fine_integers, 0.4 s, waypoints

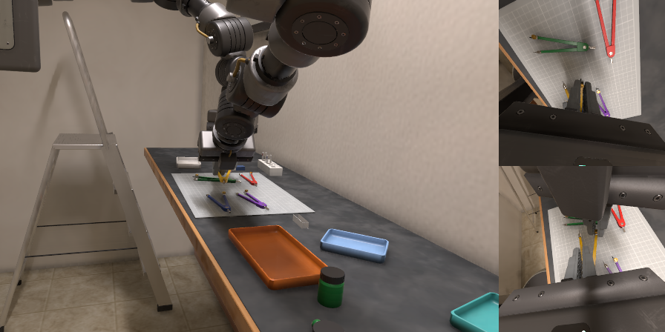R 487 -8 60, 21 72 -67, 96 -28 1, 5. L 531 22 67, 0 0 -100, 72 -69 0, 7. Base. Camera 105 -786 257, 50 84 -21, 87 -50 6
48717,-770,6005,-19902,-15027,-8943,467,53128,2239,6708,28885,12351,29,690,0,0,0

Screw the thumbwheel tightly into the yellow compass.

48727,-759,6025,-19893,-15041,-8920,0,53167,2267,6706,31217,-3243,-35,0,1,0,-5
